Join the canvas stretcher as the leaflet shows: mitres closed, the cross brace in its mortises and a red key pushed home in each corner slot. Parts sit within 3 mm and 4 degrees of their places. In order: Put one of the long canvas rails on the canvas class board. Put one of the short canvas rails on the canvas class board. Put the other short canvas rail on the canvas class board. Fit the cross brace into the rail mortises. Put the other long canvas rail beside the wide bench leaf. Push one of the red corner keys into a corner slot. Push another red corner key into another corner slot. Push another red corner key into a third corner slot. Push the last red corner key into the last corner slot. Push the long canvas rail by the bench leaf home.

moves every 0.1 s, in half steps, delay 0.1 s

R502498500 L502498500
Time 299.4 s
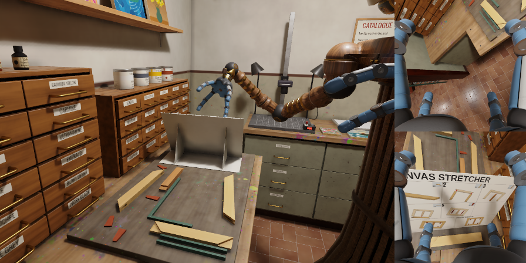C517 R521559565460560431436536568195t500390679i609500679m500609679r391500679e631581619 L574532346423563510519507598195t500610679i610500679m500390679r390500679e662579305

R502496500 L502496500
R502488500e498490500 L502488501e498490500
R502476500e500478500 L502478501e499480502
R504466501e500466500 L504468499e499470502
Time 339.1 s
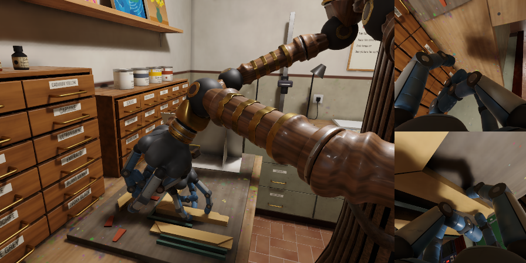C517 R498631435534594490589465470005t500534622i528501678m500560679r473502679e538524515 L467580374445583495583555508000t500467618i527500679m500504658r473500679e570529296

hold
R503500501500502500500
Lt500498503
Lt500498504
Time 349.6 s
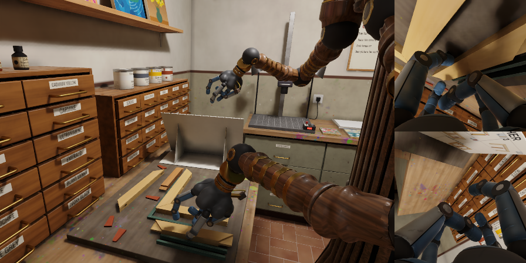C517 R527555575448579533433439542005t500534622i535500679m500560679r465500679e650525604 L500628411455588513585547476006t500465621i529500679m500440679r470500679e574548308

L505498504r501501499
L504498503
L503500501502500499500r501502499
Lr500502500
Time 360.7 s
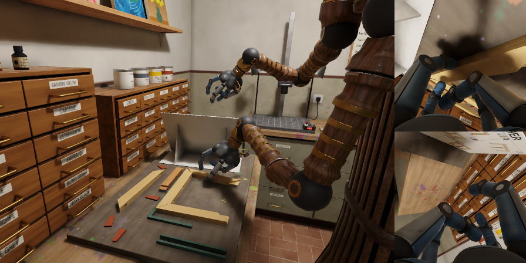C517 R527555575448579533433439542005t500534622i535500679m500560679r465500679e649525604 L521630505456588515583547471006t500465621i520499677m500440679r464494681e578585394

Li510504501r517512493
L499498498i512503502r516512492
Li506500502r513506494
Li499496502r507499498
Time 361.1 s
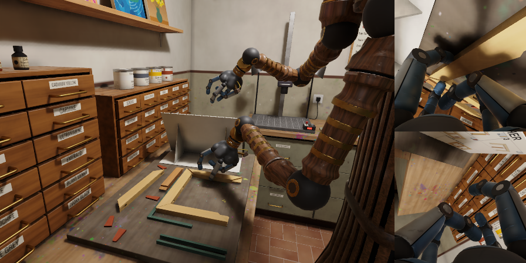C517 R527555575448579533433439542006t500534622i535500679m500560679r465500679e649525604 L520630505456588515583547471006t500465622i535503679m500440679r479508675e577584395

L501500497i492493501r499489503
hold
hold
hold
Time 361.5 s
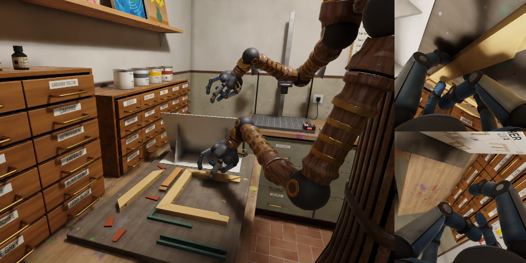C517 R527555575448579533433439542005t500534622i535500679m500560679r465500679e649525604 L520630506456588515583547471006t500465621i534496682m500440679r478500678e577584395

hold
L500498496
L498496496
hold
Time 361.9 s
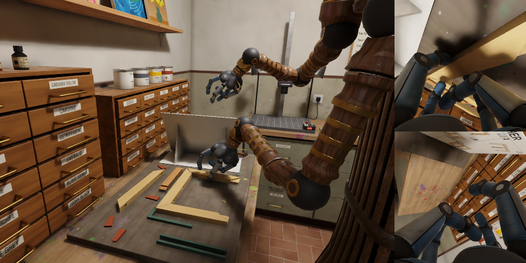C517 R527555575448579533433439542006t500534622i535500679m500560679r465500679e649525604 L519630505456588515583547471006t500465621i533496682m500440679r477499679e577584395

L500498496
hold
hold
hold
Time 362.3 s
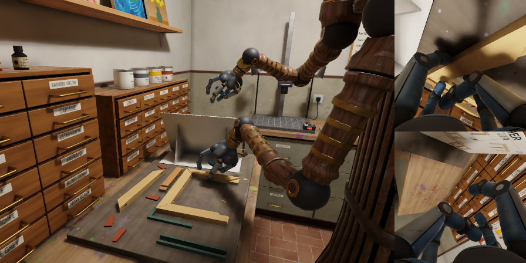C517 R527555575448579533433439542005t500534622i535500679m500560679r465500679e649525604 L519630505456588515583547471006t500465622i533496682m500440679r476499679e577584394

hold
hold
L502498499
hold
hold
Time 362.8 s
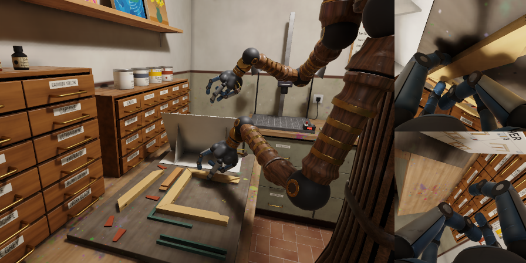C517 R527555575448579533433439542005t500534622i535500679m500560679r465500679e649525604 L519630505456588515583547471006t500465621i533496682m500440679r476499679e576584395

hold
hold
hold
hold
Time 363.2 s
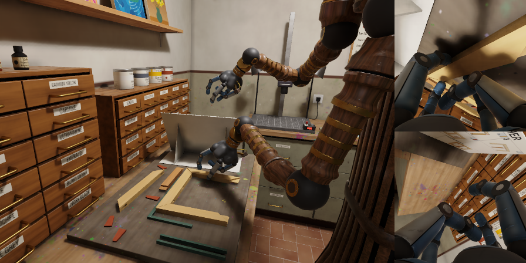C517 R527555575448579533433439542006t500534622i535500679m500560679r465500679e649525604 L519630505456588515583547471006t500466622i533496682m500440679r476499679e576584395

hold
L501498497500498500500
L502498499500496500500
L504498498500494500500
L503498496501494502500
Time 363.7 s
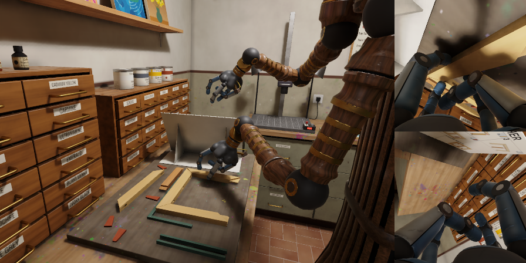C517 R527555575448579533433439542005t500534622i535500679m500560679r465500679e649525604 L519630506456588515584547472006t500465622i533496682m500440679r476499679e576584395

L502498499501496502500
L502498499500496500500
hold
L501498497500498500500
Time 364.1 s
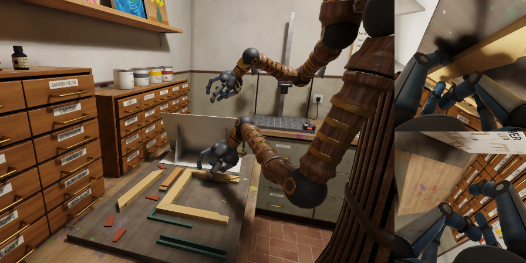C517 R527555575448579533433439542006t500534622i535500679m500560679r465500679e649525604 L519630506455588513585547475006t500465621i533496682m500440679r476499679e575584396

hold
hold
hold
hold
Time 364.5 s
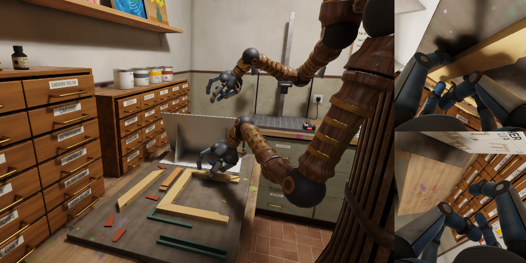C517 R527555575448579533433439542005t500534622i535500679m500560679r465500679e649525604 L519630506455588512585547476006t500466622i533497682m500440679r476499679e575583396

Li508505499r492500499
Li508507499
Li508509499r492500499
Li500501497r492501501
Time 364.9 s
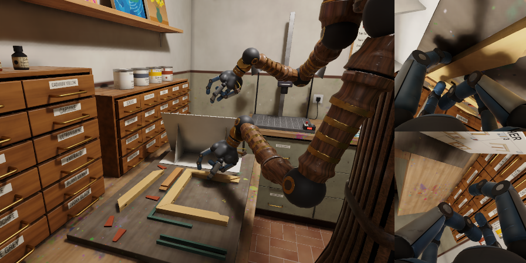C517 R527555575448579533433439542005t500534622i535500679m500560679r465500679e649525604 L519630506455588512585547476006t500465621i537501681m500440679r472499678e575583396

Li496497497r495501501
Li495495498r498501501
hold
hold
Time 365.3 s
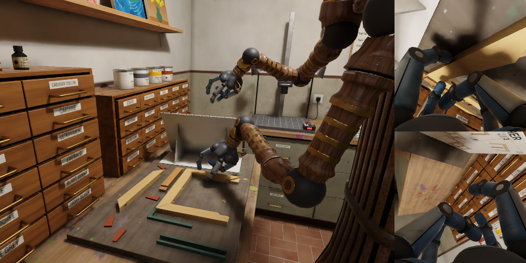C517 R527555575448579533433439542006t500534622i535500679m500560679r465500679e649525604 L519630506455588512585547476006t500466622i537501679m500440679r465500678e575583396

hold
L507498496
L515500494
L525500491
